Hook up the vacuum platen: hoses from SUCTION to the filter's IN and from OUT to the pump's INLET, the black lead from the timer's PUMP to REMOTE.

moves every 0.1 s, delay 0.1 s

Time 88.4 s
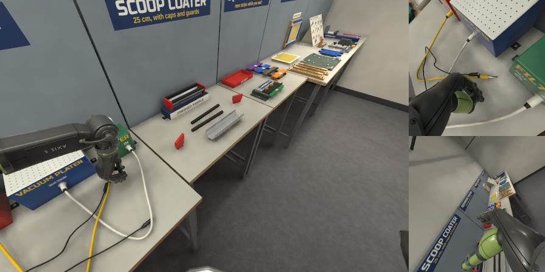C544 R539494353435520573575502566096t515488623i521606624m504606625r487607622l472604602e608533295 L423632338529590534568456558000t516443617i524456621m504446624r488449620l472443609e386558278

L486495497496515512500t498531510i501480504m500489503r500489501l500492500
L484496497496515512500t500528507m500493501l500495500
L484497497495514511500t500508500i499495501
L484499496495514510500
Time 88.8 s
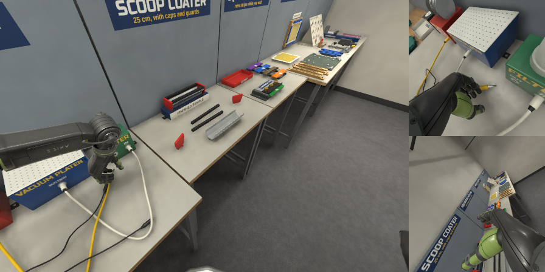C544 R539494353435520573575502566096t515488623i521606624m504606625r487607622l472604602e608533295 L417631337519595523586472543025t513473626i524433624m504434626r488434622l472432609e387555280

L485499497495515510500t501500500i499500501
L487500498494515510500t501500500i499501501
L489501498494514509500
L493502498495512506500t501499499
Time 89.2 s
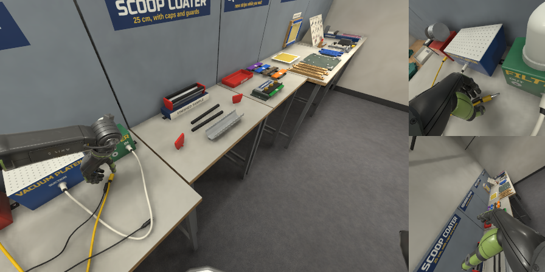C544 R539494353435520573575502566096t515488623i521606624m504606625r487607622l472604602e608533295 L409631336507599511597491522027t514474625i522432625m504433626r488433622l472431609e388554280

L496502499496509504500t501499499i499501500
hold
L500499499500501501500
hold
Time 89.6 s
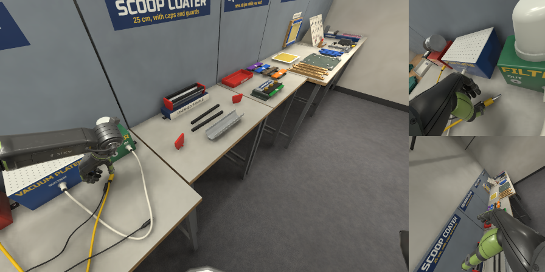C544 R539494353435520573575502566096t515488623i521606624m504606625r487607622l472604602e608533295 L407632335503600505599497512025t515473624i521433625m504433626r488433622l472431609e388553281

hold
L499506508500499500500
L497514516
L498521516500499500500
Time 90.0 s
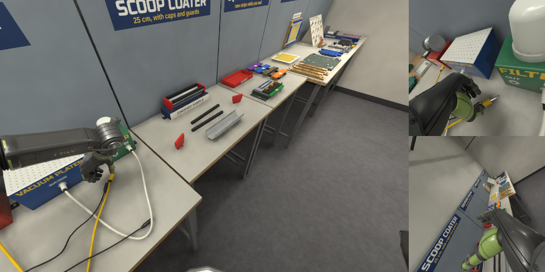C544 R539494353435520573575502566096t515488623i521606624m504606625r487607622l472604602e608533295 L407633337502600505599497512025t515473624i521433625m504433626r488433622l472431609e389554282

L499522510
L503516505
L507508501501501500500
L510503500501502500500
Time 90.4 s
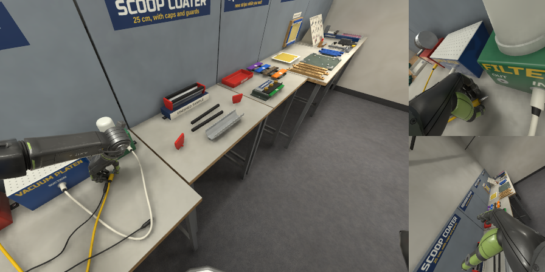C544 R538494353435520573575502566096t515488623i521606624m504606625r487607622l472604602e608533295 L407642342502600505599497513025t515473624i521433625m504433626r488433622l472431609e394559286

L512500500501503500500
L514499500500504500500
L513499500500504500500
L511499498500503500500
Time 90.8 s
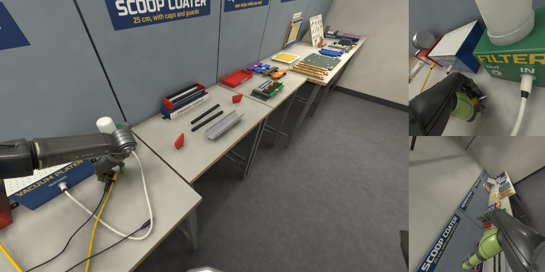C544 R539494353435520573575502566096t515488623i521606624m504606625r487607622l472604602e608533295 L412643342503600506600497509025t515473624i521433625m504433626r488433622l472431609e396560287

L508499496500502500500
L504499492
L500499490500501500500
L498500489
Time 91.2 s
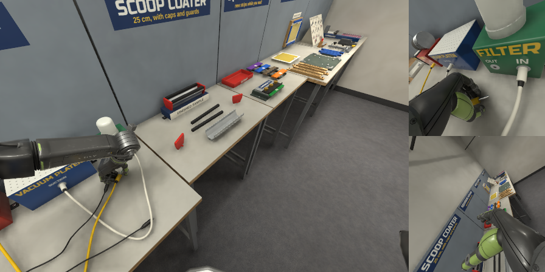C544 R539494353435520573575502566096t515488623i521606624m504606625r487607622l472604602e608533295 L416643341503600505600497505025t515473624i521433625m504433626r488433622l472431609e396560288

L497501491
L498503494
L499504496
hold
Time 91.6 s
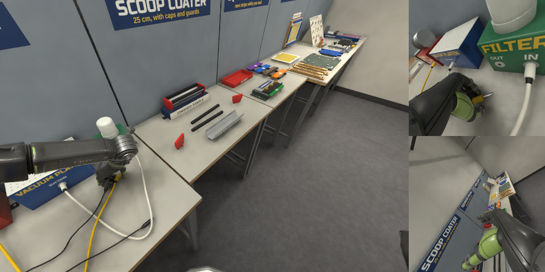C544 R539494353435520573575502566096t515488623i521606624m504606625r487607622l472604602e608533295 L415644338503600506600497505025t515473624i521433625m504433625r488433622l472431609e394560286

L500503498
hold
hold
L500500498500501499500
L500499497501503499500
